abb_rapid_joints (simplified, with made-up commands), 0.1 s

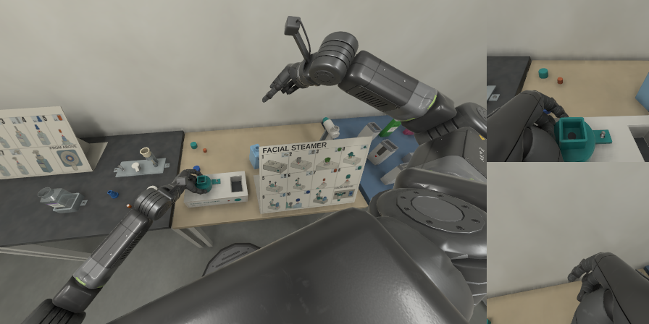R joints 61 74 -46 125 55 -76 106, 477 -300 397, 40 48 -78, 72 -69 -5, 51, tips 15 1 125, 15 91 125, 6 43 74, -10 40 66, -21 39 59. L joints 21 31 -51 110 22 -48 69, 413 2 104, -2 -61 -79, -100 4 0, 43, tips 15 -8 125, 15 -87 125, 6 -45 63, -10 -43 56, -22 -42 51. Torso joints 369. Base. Head -23 54. Camera 59 -30 691, 53 -23 -81, -39 -92 0
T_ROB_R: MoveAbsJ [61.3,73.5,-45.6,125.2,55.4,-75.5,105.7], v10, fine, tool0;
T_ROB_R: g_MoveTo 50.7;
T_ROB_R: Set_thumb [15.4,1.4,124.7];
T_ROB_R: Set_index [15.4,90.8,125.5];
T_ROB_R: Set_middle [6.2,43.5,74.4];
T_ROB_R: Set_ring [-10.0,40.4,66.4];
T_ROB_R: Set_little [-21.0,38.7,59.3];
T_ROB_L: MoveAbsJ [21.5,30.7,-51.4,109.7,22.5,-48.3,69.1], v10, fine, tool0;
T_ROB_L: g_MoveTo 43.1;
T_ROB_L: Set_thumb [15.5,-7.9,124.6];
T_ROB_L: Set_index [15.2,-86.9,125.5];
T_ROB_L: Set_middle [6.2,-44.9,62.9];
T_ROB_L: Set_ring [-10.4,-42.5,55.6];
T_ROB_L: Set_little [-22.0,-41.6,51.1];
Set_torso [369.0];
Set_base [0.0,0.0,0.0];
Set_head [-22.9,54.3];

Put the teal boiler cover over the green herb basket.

T_ROB_R: MoveAbsJ [66.4,68.9,-46.9,122.3,53.2,-94.6,111.5], v300, fine, tool0;
T_ROB_R: g_MoveTo 36.2;
T_ROB_R: Set_thumb [15.4,12.4,124.7];
T_ROB_R: Set_index [15.4,78.9,125.5];
T_ROB_R: Set_middle [5.7,43.0,74.7];
T_ROB_R: Set_ring [-10.1,40.6,66.2];
T_ROB_R: Set_little [-20.7,38.7,59.2];
T_ROB_L: MoveAbsJ [21.5,30.6,-51.4,109.7,22.4,-48.2,69.0], v10, fine, tool0;
T_ROB_L: g_MoveTo 45.5;
T_ROB_L: Set_thumb [15.5,-5.9,124.6];
T_ROB_L: Set_index [15.2,-88.2,125.5];
T_ROB_L: Set_middle [6.3,-45.0,62.9];
T_ROB_L: Set_ring [-10.2,-42.5,55.7];
T_ROB_L: Set_little [-21.4,-41.1,51.4];
Set_base [0.1,-0.2,0.0];
Set_head [-22.9,54.2];
